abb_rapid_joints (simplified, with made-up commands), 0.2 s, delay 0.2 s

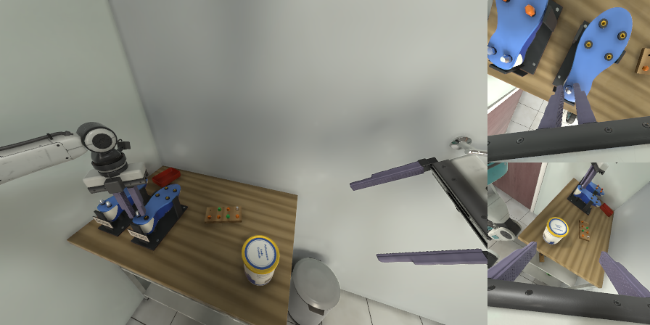R joints 42 53 -15 111 -71 90 -65, 424 -170 271, 8 78 -62, 91 20 36, 128. L joints 86 77 -86 102 89 -91 -124, 418 435 120, 0 0 -100, 52 -85 0, 20. Torso joints 254. Base. Camera 156 21 543, 81 20 -55, 24 -97 0
T_ROB_R: MoveAbsJ [42.3,53.1,-15.3,110.7,-70.5,89.9,-65.2], v10, fine, tool0;
T_ROB_R: g_MoveTo 128.0;
T_ROB_L: MoveAbsJ [86.4,77.5,-85.9,101.6,89.4,-90.7,-124.4], v10, fine, tool0;
T_ROB_L: g_MoveTo 20.3;
Set_torso [253.9];
Set_base [0.0,0.0,0.0];

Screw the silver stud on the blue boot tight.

T_ROB_R: MoveAbsJ [42.8,53.4,-15.6,110.7,-70.2,89.8,-65.1], v10, fine, tool0;
T_ROB_L: MoveAbsJ [88.3,77.4,-87.7,101.6,89.7,-90.7,-70.2], v40, fine, tool0;
Set_torso [252.1];
Set_base [-0.2,0.0,0.0];
